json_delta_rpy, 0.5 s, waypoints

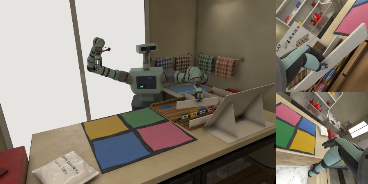R 442 -332 348, 0 0 -100, 100 0 0, 81, tips 13 -10 103, 18 89 104, 3 90 105. L 581 368 125, 0 0 -100, -96 -29 0, 4, tips 12 -32 105, 18 -48 106, 3 -49 106. Base. Camera 1800 81 589, -95 -9 -31, -8 100 -5

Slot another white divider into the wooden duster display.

{"right": {"position": {"x": -0.6, "y": 0.1, "z": 0.2}}, "left": {"position": {"x": -92.2, "y": -51.7, "z": 1.3}, "rotation": {"roll": 0.1, "pitch": 0.3, "yaw": -34.4}, "grip": 0.00, "thumb": {"thumb_x": 0.8, "thumb_y": -9.5, "thumb_z": -3.1}, "index": {"index_x": -0.6, "index_y": 6.2, "index_z": -2.0}, "middle": {"middle_x": 0.4, "middle_y": 2.4, "middle_z": -1.0}}, "base": {"forward": 0.1, "left": -0.2, "turn_left": 0.0}}
